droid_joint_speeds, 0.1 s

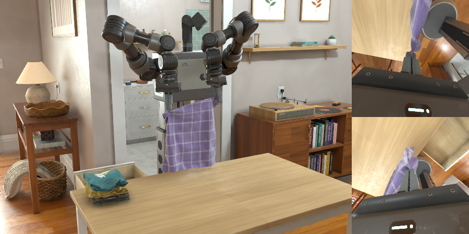R joints 136 43 -125 133 -67 22 37, 401 -295 1138, 0 0 -100, -67 -75 0, 2. L joints 129 -10 -107 103 -68 36 111, 400 -18 1153, 0 17 -98, -100 0 0, 2. Torso joints 806. Base. Camera 1903 -1036 1445, -87 45 -21, 46 89 -1

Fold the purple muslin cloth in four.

[0.00, 0.00, 0.00, 0.00, 0.00, 0.00, 0.00, 1.00, 0.00, 0.00, 0.00, 0.00, 0.00, 0.00, 0.00, 1.00, 0.000, 0.000, 0.000, 0.00]
